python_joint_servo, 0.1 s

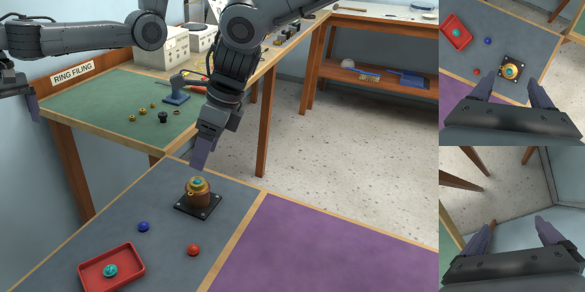R joints 16 3 30 84 26 -97 42, 479 -460 98, 13 10 -99, 99 -12 12, 94. L joints 82 25 -118 109 -46 -24 -92, 399 41 130, 17 -24 -96, -97 -22 -12, 70. Torso joints 612. Base. Camera 855 318 515, -73 -39 -57, -47 88 1
right.servo_j([0.287, 0.045, 0.519, 1.471, 0.449, -1.693, 0.727])
right.gripper.move(0.094)
left.servo_j([1.438, 0.434, -2.063, 1.908, -0.797, -0.417, -1.599])
left.gripper.move(0.070)
torso.move(0.612)
base.move(0.000, 0.000, 0.000)

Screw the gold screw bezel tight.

right.servo_j([0.286, 0.045, 0.518, 1.471, 0.449, -1.693, 0.728])
left.servo_j([1.411, 0.514, -2.052, 1.997, -0.729, -0.528, -1.525])
